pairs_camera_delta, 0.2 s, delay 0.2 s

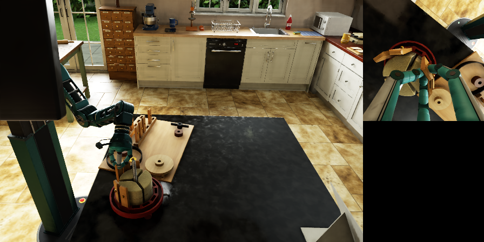R -263 190 1125, -14 89 42, -8 -44 90, 5, tips 0 -6 149, 16 10 153, -6 4 149. Base. Camera 952, 2 -85 -53

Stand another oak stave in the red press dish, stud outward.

position x=-1 y=+8 z=+6 rotation rx=+1.0 ry=+0.7 rz=+0.9 grip=+12 thumb thumb_x=+0 thumb_y=+18 thumb_z=-12 index index_x=-34 index_y=-20 index_z=-25 middle middle_x=+22 middle_y=-13 middle_z=-18 | base forward=+0 left=+0 turn_left=+0.0
